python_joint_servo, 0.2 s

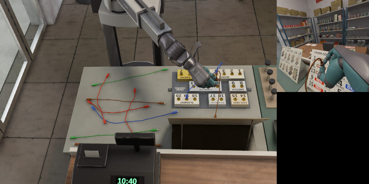R joints -34 91 164 36 -33 14, 675 543 304, -7 75 -65, 96 23 16, 0, tips 18 37 104, 19 59 104, 7 33 70, -8 29 64, -17 31 56. Torso joints 696. Base. Camera 1724 432 1484, -63 -15 -76, -13 99 -9
arm.servo_j([-0.585, 1.593, 0.164, 0.636, -0.584, 0.242])
arm.gripper.move(0.000)
arm.move_thumb(0.018, 0.037, 0.104)
arm.move_index(0.019, 0.059, 0.104)
arm.move_middle(0.007, 0.033, 0.070)
arm.move_ring(-0.008, 0.029, 0.064)
arm.move_little(-0.017, 0.031, 0.056)
torso.move(0.696)
base.move(0.000, 0.000, 0.000)

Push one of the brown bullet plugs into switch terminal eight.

arm.servo_j([-0.590, 1.573, 0.148, 0.641, -0.586, 0.236])
arm.move_thumb(0.019, 0.043, 0.101)
arm.move_index(0.019, 0.054, 0.102)
arm.move_ring(-0.008, 0.029, 0.063)
arm.move_little(-0.017, 0.031, 0.057)
